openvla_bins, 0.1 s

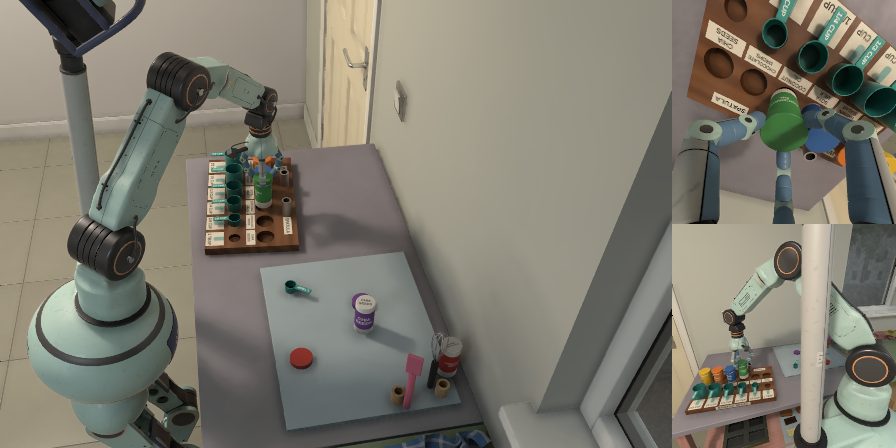R -204 -133 1929, -3 74 68, -10 -68 73, 46, tips 0 -30 145, 27 15 145, -28 16 146. Base. Camera 1344, 4 -74 -67

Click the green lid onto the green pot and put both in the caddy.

127 132 132 128 128 128 56 128 128 128 128 128 128 128 128 128 128 128 128
